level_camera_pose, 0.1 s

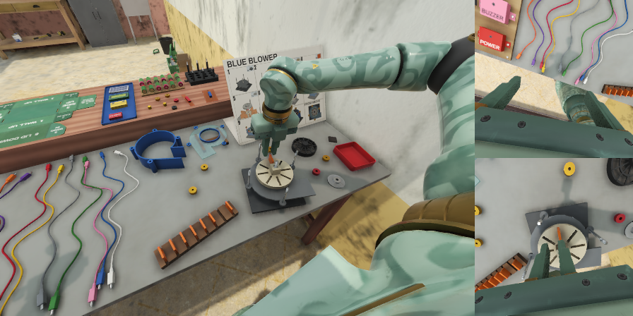R 94 382 384, 0 100 1, 97 -1 23, 16. L -488 230 59, 0 100 0, 86 0 52, 110. Base. Head -31 47. Camera 523, 0 73 68, 100 0 0
R523595346500600501597499523016 L378558265500600500586500552110 B500500500 E500500

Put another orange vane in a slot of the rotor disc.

R512591340504600503594495534016
